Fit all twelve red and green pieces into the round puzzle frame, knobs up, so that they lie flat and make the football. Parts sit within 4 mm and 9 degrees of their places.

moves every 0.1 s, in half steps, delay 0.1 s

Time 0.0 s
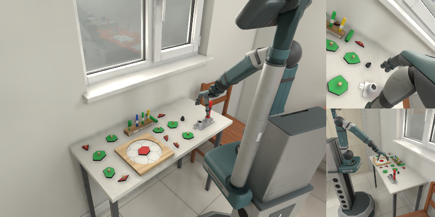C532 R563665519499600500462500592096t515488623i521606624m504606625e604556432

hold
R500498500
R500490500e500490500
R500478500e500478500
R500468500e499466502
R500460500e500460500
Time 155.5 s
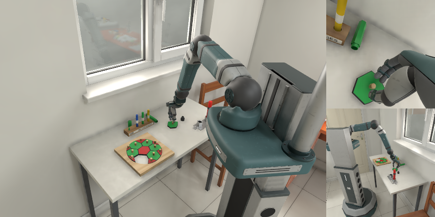C532 R525705548507598479471522593026t515526624i524567625m506568625e545570494

R501510499
R501516499i500495500m500496500
R500518500t500504500i500494500m500495500
R500516500i500495500
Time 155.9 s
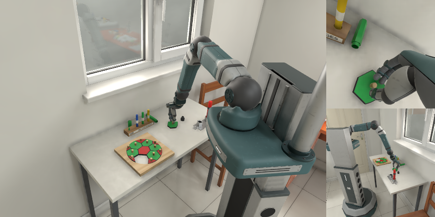C532 R525707548507598480471521593018t515531624i524563625m506564625e545571494

R500510500t500503500i500494500m500495500
R500504500501500501500t500503500i500494500m500495500
Rt500504500i500494500m500495500
Rt500504500i500494499m500495500
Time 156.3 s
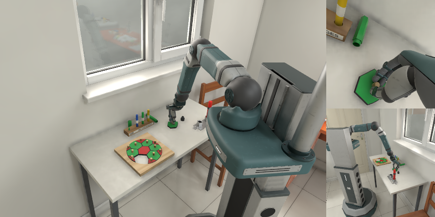C532 R525709548506598480471521593009t515534624i524557626m506559625e545573494

R500500500500500500500t500501500i500498499m500499500
Rt500504499i499498499m500499499
R500498500500502500500
R500490500497508503500t500506499i499497500m500497499
R503482500494518506500
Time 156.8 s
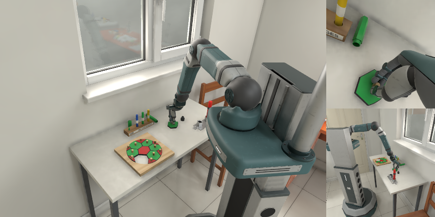C532 R525709548506598480471521593006t515535625i524554626m507557625e545573494

R507478501486540511500
R508480503479560518500
R511484503474578523500
R513490501473590521500
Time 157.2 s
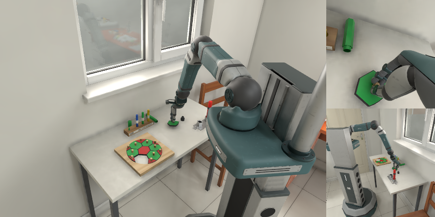C532 R525705547491595471495528596004t515535625i524553626m507556626e547570494

R513494499472594520500
R513496499472596517500
R511498497473596513500
R510500496476596510500
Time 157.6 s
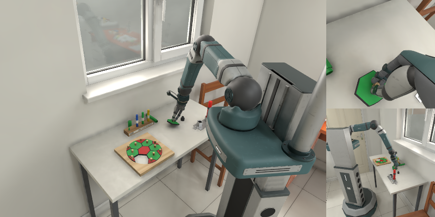C532 R526703547457585471548549573004t515535625i524553626m507556626e549570495

R507502493477594506500
R506504492477592503500
R504504493479588499500
R503504494480582494500
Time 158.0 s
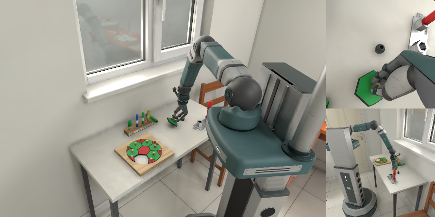C532 R527704547440580493578560518004t515535625i524553626m507556626e549571495

R500506497486564494500
R499510496490544496500t501505498
R497516497494522497500
R496522499
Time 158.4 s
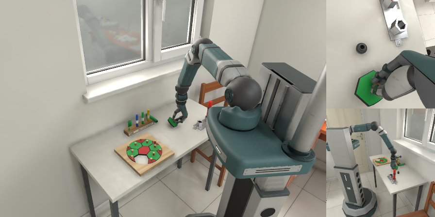C532 R528705547444582513577557473004t515536625i524553626m507556626e548573495

R494522503
R494518500
R497510500
hold
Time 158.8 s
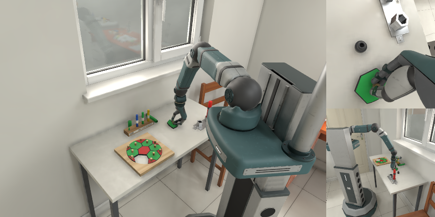C532 R527709547445582513577557470006t515533625i524552626m507555625e547578495

hold
hold
R500502500t501504499i500500499m500499500
R497502500t500501500i500501500m500499500
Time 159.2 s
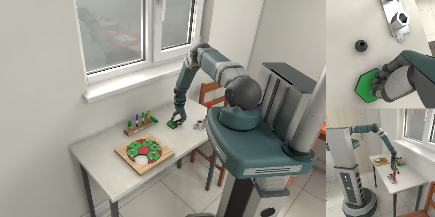C532 R526709547445582513577557470007t515532625i524552626m507555625e547578495

Rt500498500i500502500m500502500
R496498501t500496500i500504501m500504500
R493494501500498500500t500491499i501514499m500511499
R492488503501496501500t500493499i500513499m500514500
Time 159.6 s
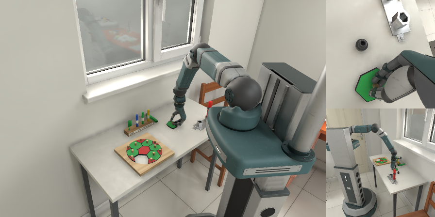C532 R526709547445582513577557471012t515529625i524555626m507558625e546578495

R496474501504490501500t500498499i500512499m500510500
R500462503506480503500i499505500m500504501
R503458503511458506500m500499500
R504464504520434506500
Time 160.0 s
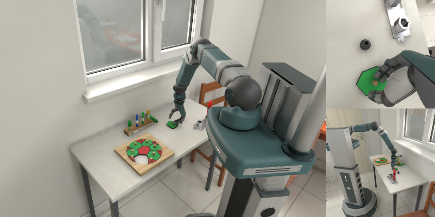C532 R525703547442581509579559481028t515525624i524568625m507569625e546574494

R503474506524418504500
R500486506528410500500
R499494504531406494500
R497500503533404490500
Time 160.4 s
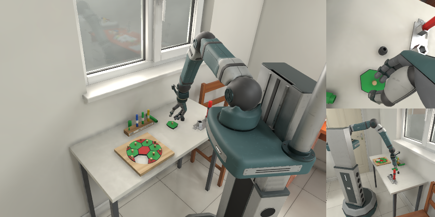C532 R525699548441580488571558540027t515526624i523568625m507568625e549566494

R497504503534404486500
R496508501534404480500
R493510499535406476500
R492514497537408472500
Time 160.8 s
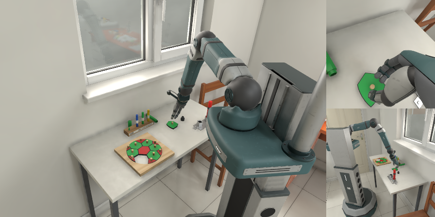C532 R525700548466591475530535589027t515526624i523568625m507568625e549565494

R492516494537416472500
R492516494534428472500
R494516494524448479500
R496514496514468486500
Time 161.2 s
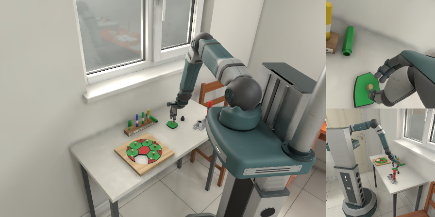C532 R525704548497599489480510597027t515526624i523568625m507568625e547567493

R497508497507484493500
hold
hold
R496502499500500500500t500504500i500496500m500495500
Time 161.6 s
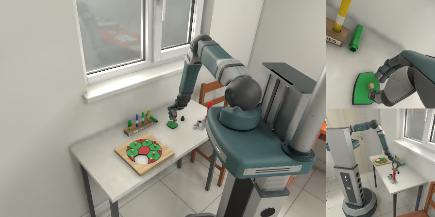C532 R525705547502600494470507595027t515526624i523568625m507568625e546569493

R494506497499496499500
R494512497t500504500i500496500
R496516499500498500500t500504500i500495500m500495500
R499518499m500495500
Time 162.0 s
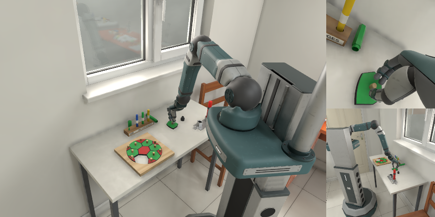C532 R524707547503600493468508595019t516530624i523564625m507563625e545570493

R500514500t500503500i500495500m500495500
R500508500t500504500i500495500m500495500
Ri500495500m500495500
Rt499504500i500495500m500495500
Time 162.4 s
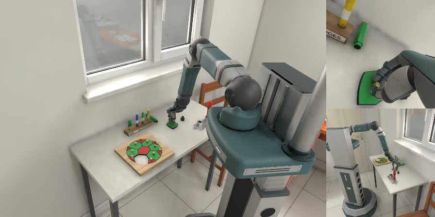C532 R524709547503600493468507595009t516534624i523558625m507557625e545573494

Rt499500500i500495500m500499500
Rt499499500i500494500
R500498500t500504499i500499499m500497499
R497486494500498500500t501506499
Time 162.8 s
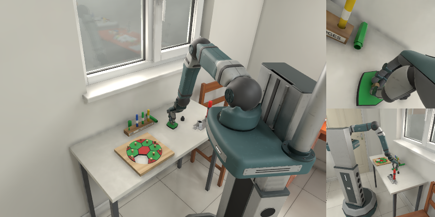C532 R524709547503600493468507595007t515533625i524553626m507555626e545573494

R493472484500496500500t501507499i500500499m499496499
R479458456500492500500
R463452429500488500500
R451454405501484501500i499497499
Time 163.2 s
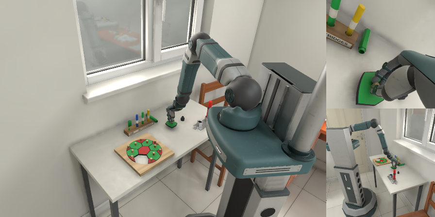C532 R521703541504600494464507593004t516535625i524555626m506554626e543567492

R442464391501480501500
R440472382500476500500
R437480380500474500500
R434486377500474500500
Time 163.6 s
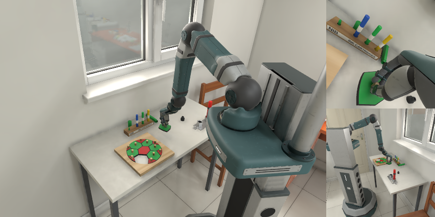C532 R510695518504600496450506587004t516535625i524555626m506554626e534555485

R434490377499472501500
R434494377500470503500
R432500375500468503500
R432508375499466501500
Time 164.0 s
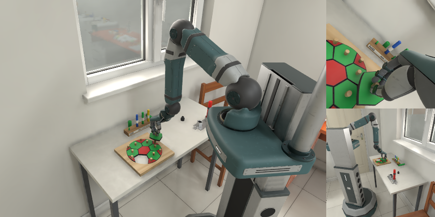C532 R497694493504600498433504574004t516535625i524555626m506554626e521552474

R434514377499466501500
R441524387499468501500
R449532404500472503500
R465536433500480503500
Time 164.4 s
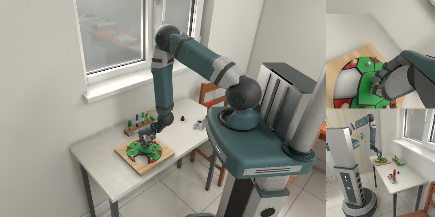C532 R485697470504600498418504557004t516535625i524555626m506554626e507554461

R479532462499490501500
R490520484
R497508494500498500500
hold
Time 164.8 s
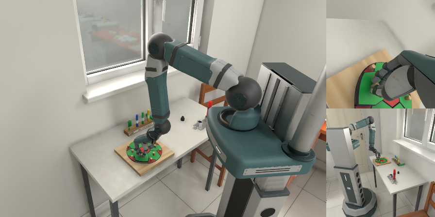C532 R481703463503600499414504551004t516535625i524554626m506554626e500561456

hold
R499502499503500503500
R499502499506498506500
R501506499504498504500
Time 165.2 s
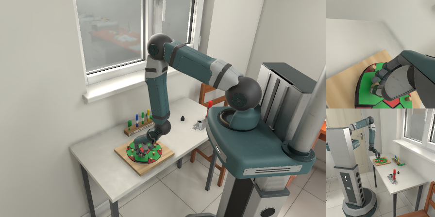C532 R481703463502600500413502550004t516535625i524554626m506554626e500561455

R500508500
R499506501
R500506500
R501506501t499504498
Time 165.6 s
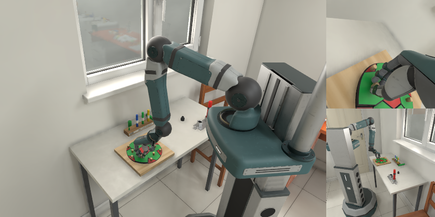C532 R481704463501600501413500549004t516535625i524554626m506554626e500564456

R500504503
R500504503500502500500
R500506500
R501506499499502501500
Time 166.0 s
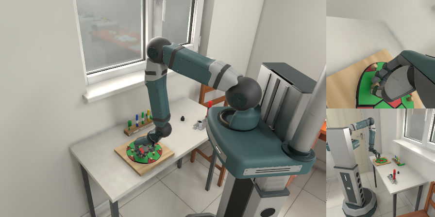C532 R481705463500600501413500550004t515535624i524554625m506553625e499565456

R499504499
R499504499
hold
hold
R500502500
